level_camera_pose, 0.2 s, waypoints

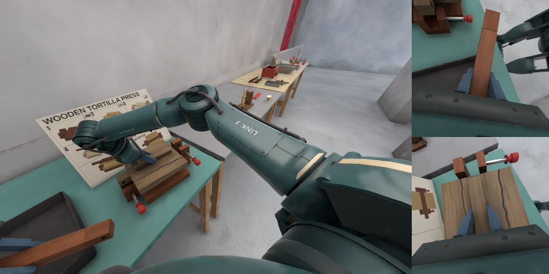R -210 379 373, 43 81 39, 68 -1 -74, 30. L -368 379 79, 52 83 21, 38 0 -92, 34. Base. Head -31 37. Camera 494, 0 60 80, 100 0 0
R447595343543581539568499426030 L408595270552583521538500408034 B500500500 E500500

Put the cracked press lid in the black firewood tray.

R450585338543581540568499427019 L408594270552583522539500408023 E503500
